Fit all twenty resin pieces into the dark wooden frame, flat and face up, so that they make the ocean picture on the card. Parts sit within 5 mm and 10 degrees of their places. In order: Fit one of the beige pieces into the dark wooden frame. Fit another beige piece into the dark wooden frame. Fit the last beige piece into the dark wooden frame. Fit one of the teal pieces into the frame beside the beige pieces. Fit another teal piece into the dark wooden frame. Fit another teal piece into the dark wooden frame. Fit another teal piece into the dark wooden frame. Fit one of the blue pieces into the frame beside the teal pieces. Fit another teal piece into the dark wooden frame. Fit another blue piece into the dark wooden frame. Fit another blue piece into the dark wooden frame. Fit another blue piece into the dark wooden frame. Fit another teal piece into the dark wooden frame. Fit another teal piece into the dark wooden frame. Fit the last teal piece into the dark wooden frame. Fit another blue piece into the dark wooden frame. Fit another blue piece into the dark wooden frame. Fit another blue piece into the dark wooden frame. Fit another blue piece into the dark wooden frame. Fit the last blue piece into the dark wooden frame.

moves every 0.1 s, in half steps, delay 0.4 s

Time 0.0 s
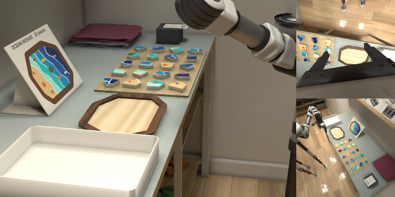C522 R542583622500600501518501402110e529557537

hold
B500499500
B499495500
B498490500
B497485500
B496480500
B494476500
B493471500
B493468500
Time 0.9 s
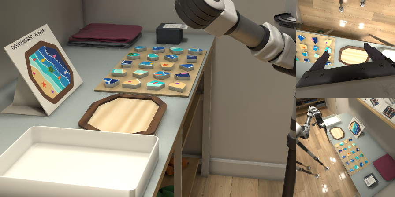C522 R542583623500600501518501402110e529557539

B493464501
B492461501
B491459500
B490457500
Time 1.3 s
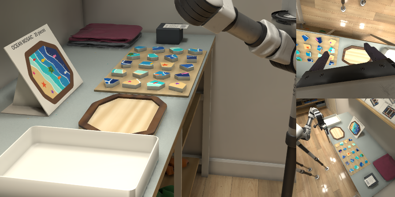C522 R542583631500600501518501402110e529557549

B490456500
B490455501
B490454500
B490454500
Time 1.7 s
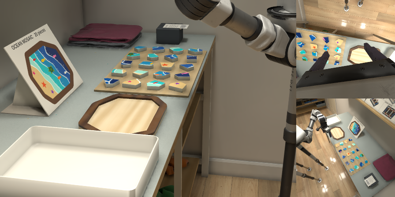C522 R542583647500600501518501402110e530557565

B491456500
B491458501
B491460501
B491462500
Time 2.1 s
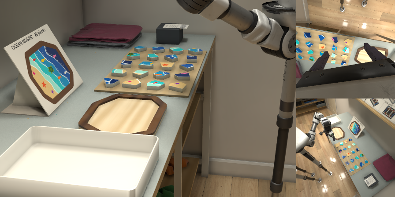C522 R543583666500600501518501402110e531557584

B492464500
B493468500
B495472500
B495477500
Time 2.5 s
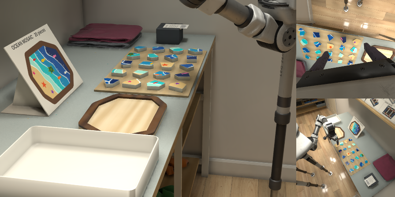C522 R544583686500600501518501402110e531557602

B496481500
B497486500
B498491500
hold
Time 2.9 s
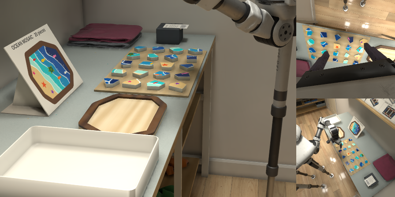C522 R544583700500600501518500402110e532557616

hold
hold
hold
hold
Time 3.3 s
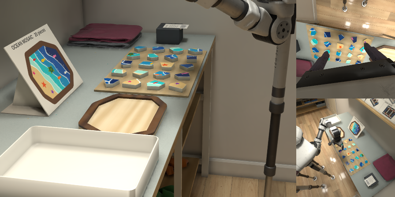C522 R544583707500600500518500402110e532557622

hold
hold
R493510495500498500500
R482524489500496500460
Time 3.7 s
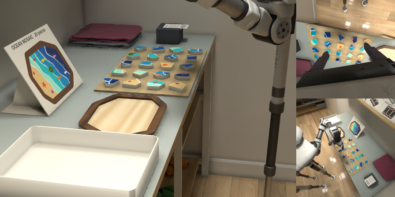C522 R544583707500600501518501402110e532557622

R460542476500494500460
R437558462500490500460
R419576449500486500500e514550437
R407588441500484500470e531536430
R402596438500482500500e529542434
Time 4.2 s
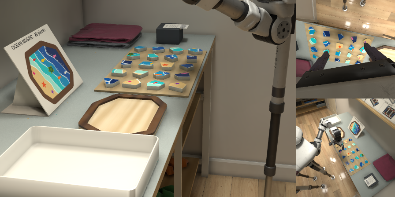C522 R543586706500600501519501402110e532558621

R402602438500482500500e520556445
R402606438500482500500e525536453
R400606436500482503500e526526460
R400598436500482503500
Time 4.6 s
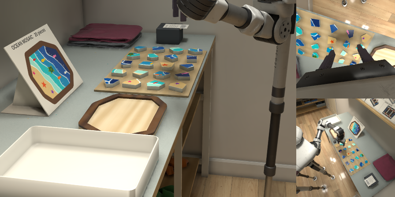C522 R525603695501600501529500404069e534568609

R402594438500484503500
R410584444499484501500
R423568453499486501500
R448548469
